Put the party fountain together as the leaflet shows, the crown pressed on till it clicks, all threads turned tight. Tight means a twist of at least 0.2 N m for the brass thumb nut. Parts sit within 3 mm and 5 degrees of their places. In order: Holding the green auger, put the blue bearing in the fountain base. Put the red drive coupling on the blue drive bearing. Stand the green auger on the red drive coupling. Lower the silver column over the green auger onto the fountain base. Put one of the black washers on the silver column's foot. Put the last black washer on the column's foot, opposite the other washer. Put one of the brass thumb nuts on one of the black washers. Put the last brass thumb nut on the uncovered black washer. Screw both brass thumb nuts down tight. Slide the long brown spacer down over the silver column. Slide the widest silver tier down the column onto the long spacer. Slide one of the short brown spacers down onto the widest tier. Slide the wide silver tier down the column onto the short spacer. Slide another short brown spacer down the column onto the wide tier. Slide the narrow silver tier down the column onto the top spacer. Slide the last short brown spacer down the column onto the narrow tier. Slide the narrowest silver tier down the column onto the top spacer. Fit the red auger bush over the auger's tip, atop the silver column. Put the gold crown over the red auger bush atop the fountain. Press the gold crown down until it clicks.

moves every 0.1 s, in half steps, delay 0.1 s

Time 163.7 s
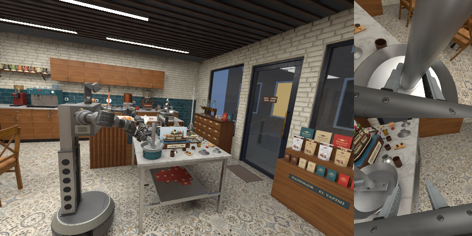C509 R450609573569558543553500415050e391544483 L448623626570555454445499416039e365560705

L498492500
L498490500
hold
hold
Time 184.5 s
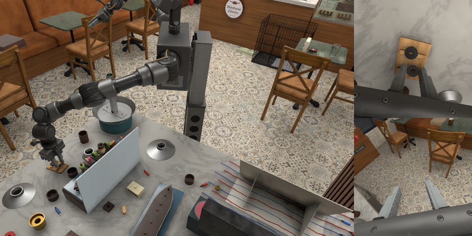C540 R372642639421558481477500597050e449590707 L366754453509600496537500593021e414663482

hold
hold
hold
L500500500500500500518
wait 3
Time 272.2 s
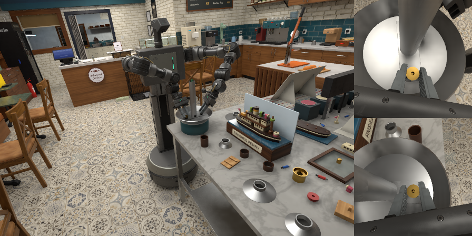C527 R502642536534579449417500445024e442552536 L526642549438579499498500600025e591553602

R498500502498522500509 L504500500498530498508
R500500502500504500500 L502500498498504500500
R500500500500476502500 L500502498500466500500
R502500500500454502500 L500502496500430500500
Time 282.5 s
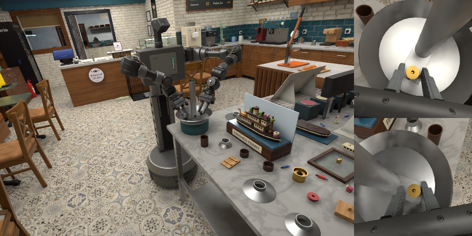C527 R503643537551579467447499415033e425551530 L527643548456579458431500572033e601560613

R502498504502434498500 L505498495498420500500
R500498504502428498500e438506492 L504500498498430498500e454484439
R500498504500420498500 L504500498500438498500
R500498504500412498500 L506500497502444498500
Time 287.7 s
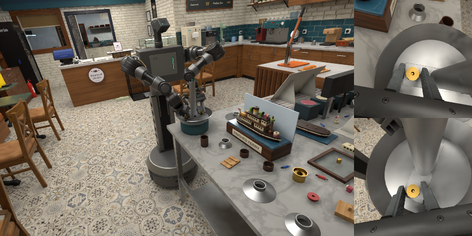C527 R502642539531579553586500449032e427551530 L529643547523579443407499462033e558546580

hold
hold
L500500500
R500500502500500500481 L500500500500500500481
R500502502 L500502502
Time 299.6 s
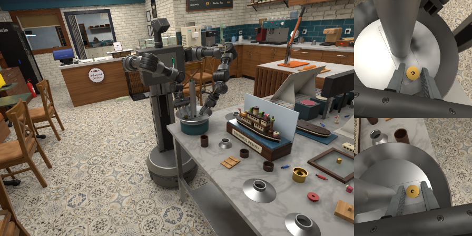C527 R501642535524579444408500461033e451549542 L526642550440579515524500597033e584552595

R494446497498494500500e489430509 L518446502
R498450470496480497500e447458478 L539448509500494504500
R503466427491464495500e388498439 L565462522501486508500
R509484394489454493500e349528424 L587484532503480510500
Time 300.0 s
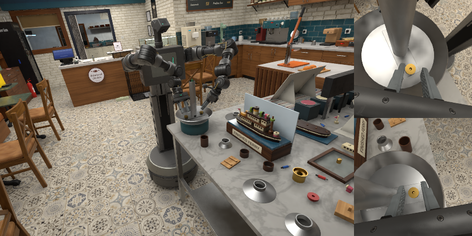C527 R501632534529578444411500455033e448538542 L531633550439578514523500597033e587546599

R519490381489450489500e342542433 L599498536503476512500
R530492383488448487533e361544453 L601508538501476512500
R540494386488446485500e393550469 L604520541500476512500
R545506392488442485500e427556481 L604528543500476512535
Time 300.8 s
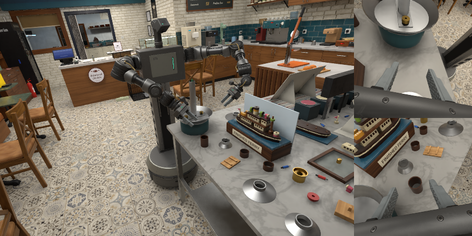C527 R514635493573563472464501407066e412557527 L571638565426567492490500599066e609555629

R518556496497462490500e519588508 L599542538497476510500
R508536501499478494500 L595542538497476510500
R504514501500490496500 L585538532497480508500
R500504502 L570532526497484506500
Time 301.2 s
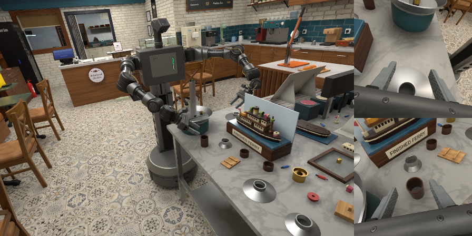C527 R518646490581558493491500400066e416573528 L591647572423561479474500597068e613564638

L546522516499488504500
L528512511
hold
L502500500
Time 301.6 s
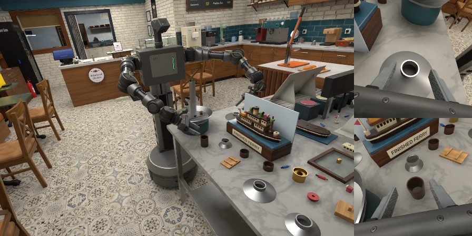C527 R518646491582557494492500400066e416574528 L603652577423557472466500594068e613570641

hold
hold
R510508499
R522518497
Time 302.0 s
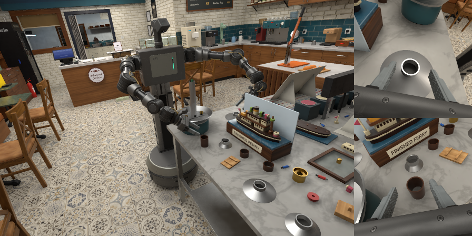C527 R518646491582557494492500400066e416574528 L603652577423558472466500594068e613570640

R532530496
R534534496
R528538499
R518536498
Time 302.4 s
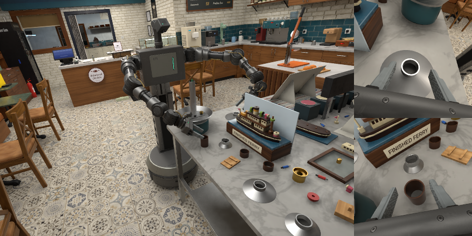C527 R524652490582557494492501400066e423580530 L603652577423558472466500594068e613570640

R508532497
R502526500
R500514500
R500506500
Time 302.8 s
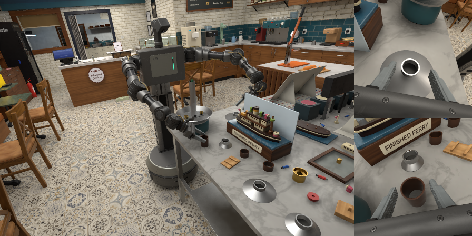C527 R526659490582557494492501400066e428587534 L603652576423558472466500594068e613570640

hold
R500498500500500500477
hold
R500500500
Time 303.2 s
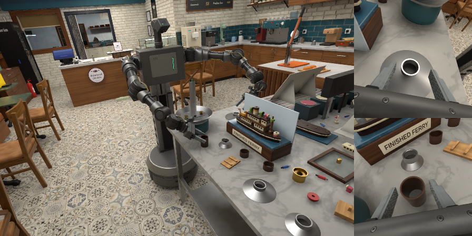C527 R526659490582557494492500400059e428587534 L603652577423558472466500594068e613570640

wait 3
R500500500500500500495
hold
hold
R500484500
R498464502
R497438506
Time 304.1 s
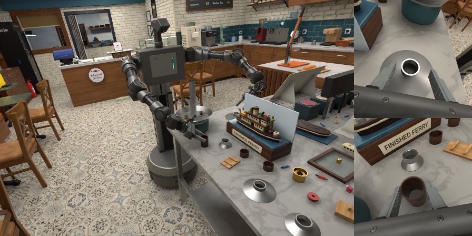C527 R526658490582557494492501400047e428586534 L603652577423558472466500594068e613570640

R496420517
R495398527
R493386539
R492382545
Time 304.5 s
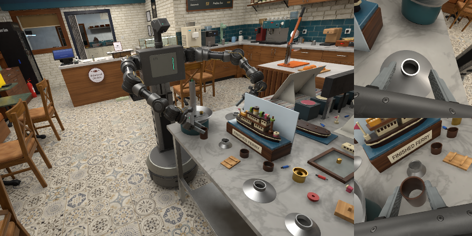C527 R525643492582557493492500400047e421573529 L603652576423558472466500594068e613570640

R492382545e461402493
R492380547e468398500
R492382547e467402506
R492382547e469412510
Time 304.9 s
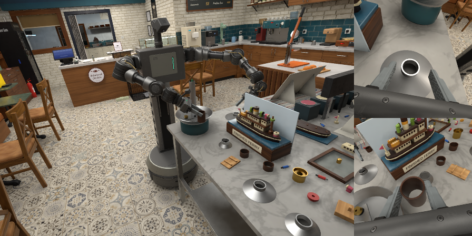C527 R524618501582557493492500400047e412552527 L603652576423558472466500594068e613570640

R492382547
R490384550
R490384552
R489386556
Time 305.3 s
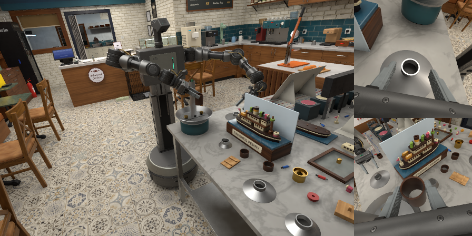C527 R522594511582557493492500400047e406535530 L603652577423558472466500594068e613570640

R487388560
R486396568e478422535
R484406579e479424539
R481436587
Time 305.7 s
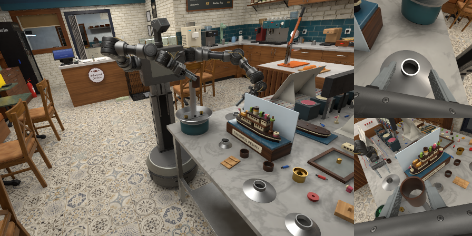C527 R519572524582557494492500400047e401519535 L603652576423558472466500594068e613570640

R479464587
R482490569
R490500546
R495514521
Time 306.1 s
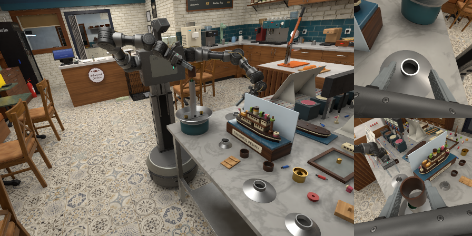C527 R515563540582557493492500400047e397510541 L603652577423558472466500594068e613570640

R499524508
R500528500
R500524500
R498516500
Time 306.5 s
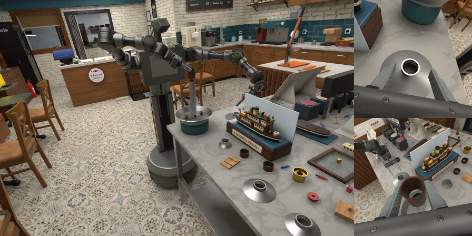C527 R515567543582557494492500400047e397512540 L603652577423558472466500594068e613570640

hold
R500500500
hold
hold
R502506498e504496501
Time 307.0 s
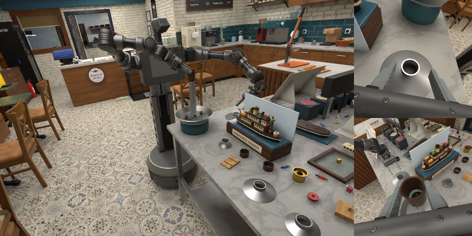C527 R515569543582557494492500400047e398513539 L603652577423558472466500594068e613570640

R502512498
R502520500
R500528500
R500544500
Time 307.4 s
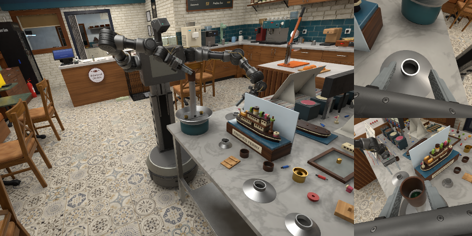C527 R515571543582557494492500400047e399513539 L603652577423558472466500594068e613570640

R500560500
R498578500
R498588500e515558474
R500594500e517564474
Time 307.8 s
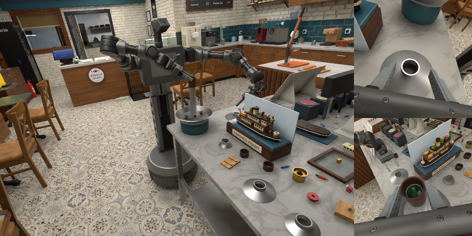C527 R515582543582557494492500400047e401521535 L603652577423558472466500594068e613570640

R500596500e517570476
R498598500e513576476
R498596500
R500594500
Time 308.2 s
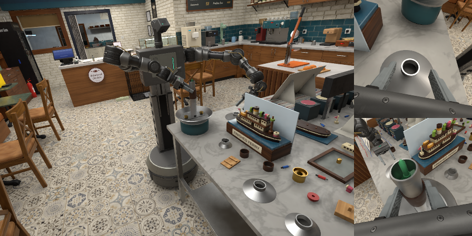C527 R515602543582557494492500400047e404535529 L603652577423558472466500594068e613570640

R500596500
R498592500e511580491
R498582500e509566495
R498564500
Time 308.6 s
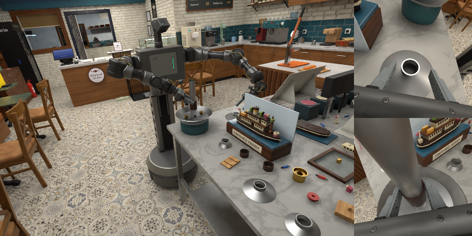C527 R515621543582557494492500400047e406552526 L603652576423558472466500594068e613570640

R500544500
R500528500
R500520500
hold
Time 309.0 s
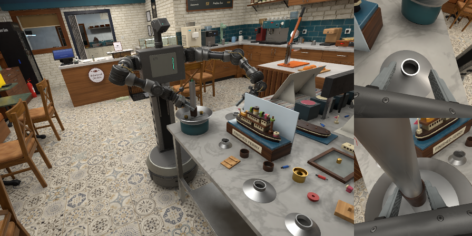C527 R515632543582557494492500400047e407561526 L603652577423558472466500594068e613570640

R498502500
hold
hold
hold
R500500500500500500519 L492506497
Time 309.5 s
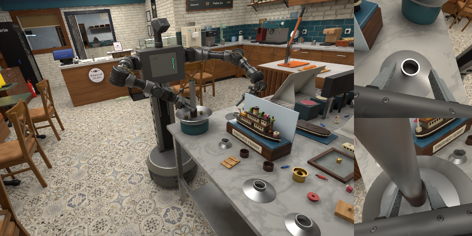C527 R515633543582557494492500400047e407562526 L603652577423558472466500594068e613570640

L483516494
L474526489
R496496500 L470534488
R478486503 L472536489
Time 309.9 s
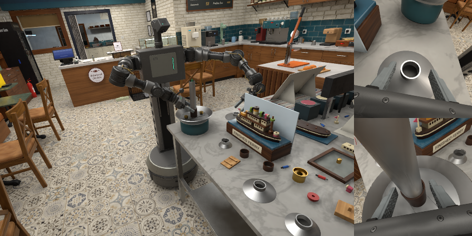C527 R515633543582557494492500400066e407562526 L599656575423558472466500594068e613572640

R456476503 L481532492
R444470505 L489526495
R448470504 L494520497
R468482502 L498512500
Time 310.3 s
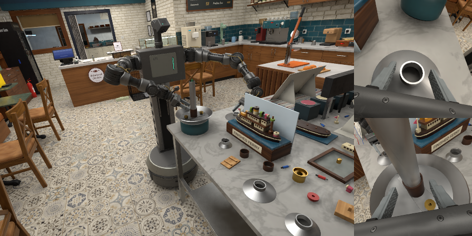C527 R507628544582557494492500400066e399559526 L596662573423558472466500594068e611577638

L500506500
hold
L500500500500500500476
hold
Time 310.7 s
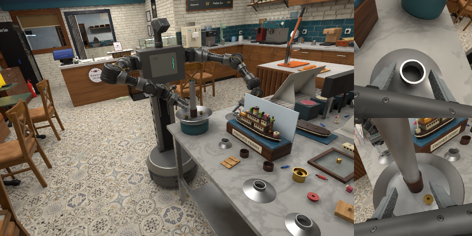C527 R504627544582557494492500400066e395557526 L596663573423558472466500594068e611578637

hold
hold
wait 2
R485500496 L500484500
R468500490e466492502 L498466500
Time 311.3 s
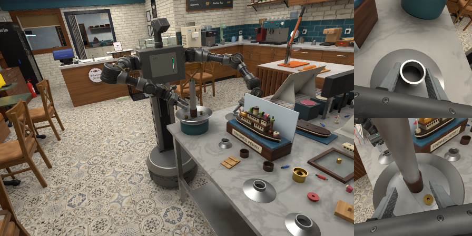C527 R504627544582557494492500400066e395557526 L595663573423558472466500594049e611578637

R441498479 L492440497
R422498473 L479418493
R403498466 L464400486
R390498461e369518534 L449392480
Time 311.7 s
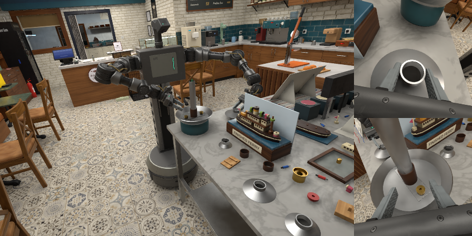C527 R494627540582557494492500400066e384556527 L594653573423558472465500594049e613570641

R386500458 L443390477500500502500
R390502459 L441388477
R403500464 L441390477
R415500468 L443390477
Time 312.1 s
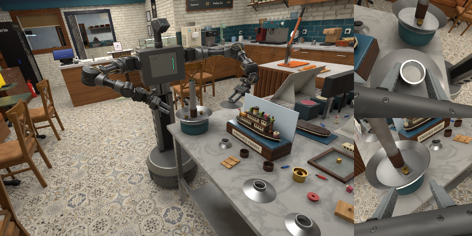C527 R472627532582557494492500400066e358559535 L583631568423558472465499594049e615559647

R436500476e438510538 L443390477
R458500483e461508525 L441388477e499460506
L438392475500498500500e496458500
R496500499 L438392475
